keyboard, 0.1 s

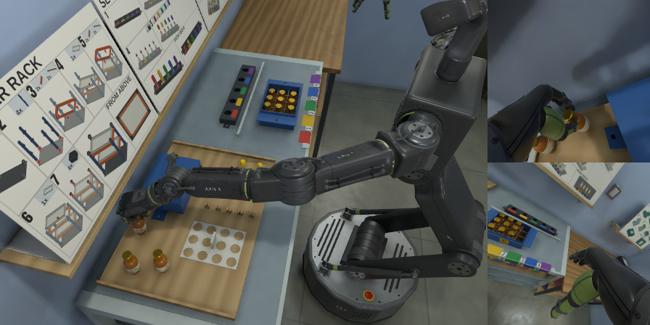R 460 611 1261, 0 100 0, -88 0 48, 96, tips 15 -12 123, 21 106 124, 4 106 125, -13 107 122, -28 104 102. L -307 868 562, -19 98 1, 98 19 2, 18, tips 15 -30 124, 23 -62 125, 7 -64 125, -9 -40 62, -20 -39 55. Base. Camera 1778, 0 75 66, 100 0 0

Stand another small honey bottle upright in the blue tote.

L> x15 ring 0 0 -1
